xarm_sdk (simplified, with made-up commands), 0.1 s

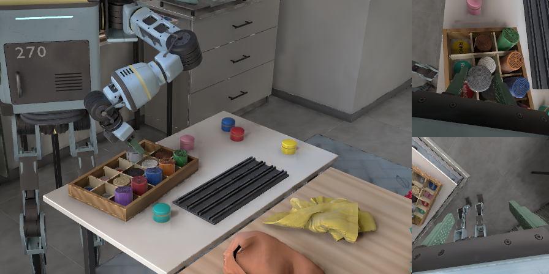R 385 -197 371, 0 0 -100, 0 -100 0, 110. L 351 238 108, -24 52 -82, 91 41 -1, 51. Base. Camera 2035 0 1025, -86 24 -46, 25 97 3
right.set_servo_cartesian([385.2, -196.8, 371.0, 179.8, -0.1, 0.0])
right.set_gripper_position(850)
left.set_servo_cartesian([350.8, 237.8, 108.2, -179.6, -35.2, 113.7])
left.set_gripper_position(392)
base.move(0.0, 0.0, 0.0)

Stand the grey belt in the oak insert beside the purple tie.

right.set_servo_cartesian([385.3, -197.1, 371.0, 179.9, -0.1, 0.1])
left.set_servo_cartesian([390.4, 207.4, 110.2, -180.3, -34.8, 106.1])
left.set_gripper_position(364)
base.move(0.0, -0.1, 0.0)
